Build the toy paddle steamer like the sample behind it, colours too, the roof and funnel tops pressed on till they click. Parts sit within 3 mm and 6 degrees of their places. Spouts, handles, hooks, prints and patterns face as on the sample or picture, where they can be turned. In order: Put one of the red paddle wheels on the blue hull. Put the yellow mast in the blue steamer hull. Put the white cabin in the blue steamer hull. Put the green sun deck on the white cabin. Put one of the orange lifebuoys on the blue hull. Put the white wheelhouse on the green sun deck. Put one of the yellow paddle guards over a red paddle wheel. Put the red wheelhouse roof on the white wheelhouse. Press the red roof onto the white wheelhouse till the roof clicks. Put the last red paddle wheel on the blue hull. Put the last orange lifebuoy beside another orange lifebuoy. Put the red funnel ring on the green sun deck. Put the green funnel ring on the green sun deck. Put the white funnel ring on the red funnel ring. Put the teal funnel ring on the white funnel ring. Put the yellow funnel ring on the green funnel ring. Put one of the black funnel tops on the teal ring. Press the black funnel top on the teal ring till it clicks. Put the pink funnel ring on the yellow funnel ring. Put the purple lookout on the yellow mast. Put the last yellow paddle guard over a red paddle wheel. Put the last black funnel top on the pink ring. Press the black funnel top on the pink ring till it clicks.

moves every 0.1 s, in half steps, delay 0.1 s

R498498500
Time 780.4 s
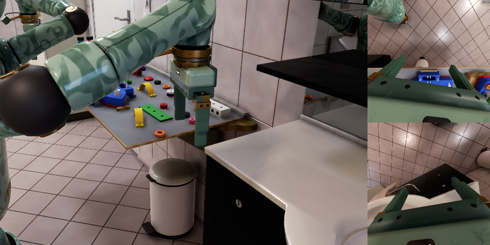C523 R506567400499600500470500595110e454536356 L355578597500600500470500595110e411537554

L498480500
L498448500
R500500498 L498426498
L498422498
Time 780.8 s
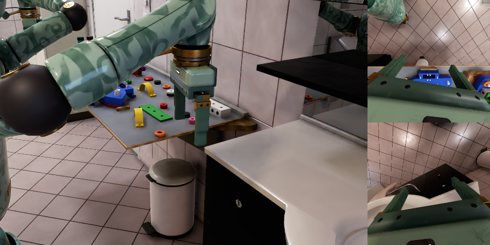C523 R506567400499600500470500595110e454535356 L355569598500600500470500595110e409530552

L498444498
L498474500
R498498500
L500500500
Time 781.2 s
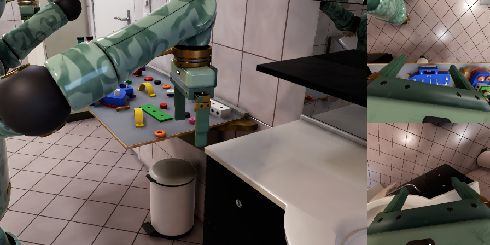C523 R506567400499600500470500595110e454536356 L355562598500600500470500595110e407525550

hold
R498498500500496500500 L486496488497500507500
R498498502500488500500 L466488473492498515500
R497496505500478500500 L451478454487494524500
R495494507500470500500 L443470441484492531500
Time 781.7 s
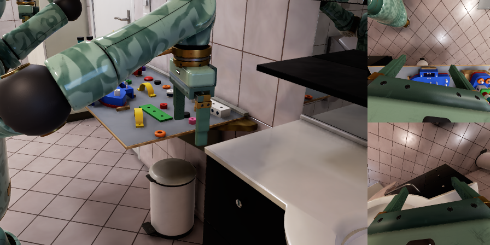C523 R506567400499600500464500593110e454535356 L351561594493600497469501595110e407525550

R495494509500464500500 L443462429483490535500
R495494509500462500500 L448454423483488535500
R495494509500462500500 L458446417482486533500
R495494509500462498500 L465438410480484531500
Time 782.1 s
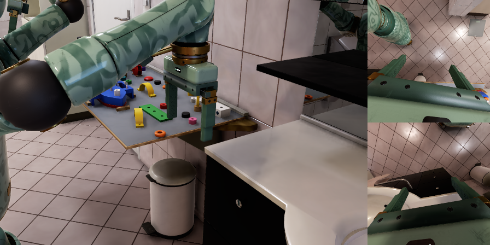C523 R505566402499600500441500581110e454534357 L340552579470594484461503592110e410527547

R495494511500462498500 L478434404480480531500
R495494509500462500500 L492434400482478529500
R495494509500462500500 L508434398484476527500e525502460
R495494509500462500500 L521436396485476522500
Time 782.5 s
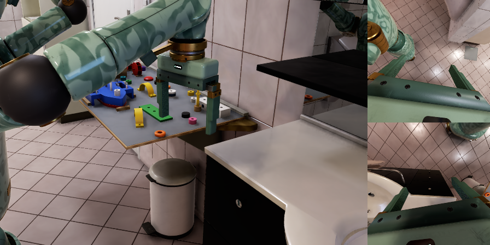C523 R504565404500600500421500561110e454532358 L336539559455583468448504585110e415527541

R495494509500462500500 L534442398487474520500
R495496509500462500500 L544450401488472518500
R495496511500462500500 L557460405492470513500
R495494509500462500500 L568466407494470511500
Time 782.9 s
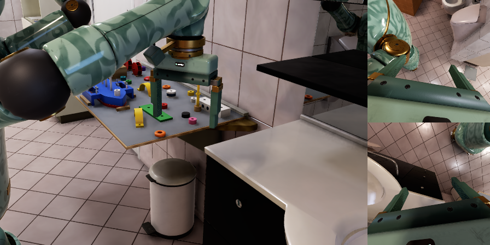C523 R503564406500600500406500534110e453531359 L346526536451573451430501572110e420530531

R495492509500462500500 L578476412497470508500e529526451
R495494509500462500500 L587486417499468506500e527544474
R495494509500462500500 L594496426500468502500e520568523
R495494511500462500500 L600504437502468500500e502590585
